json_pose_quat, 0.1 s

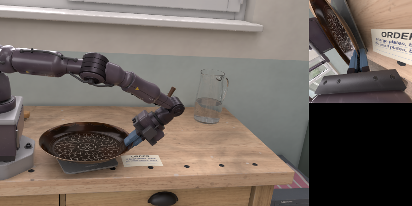R 404 -29 70, -73 5 -68, 68 -5 -73, 4. Camera 201 -1125 590, 23 92 -32, 97 -21 9
{"arm": {"position": [0.404, -0.029, 0.070], "rotation": [0.291, -0.671, -0.625, 0.272], "gripper": 0.004}}

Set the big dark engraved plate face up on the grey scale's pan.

{"arm": {"rotation": [0.296, -0.669, -0.623, 0.277], "gripper": 0.000}}
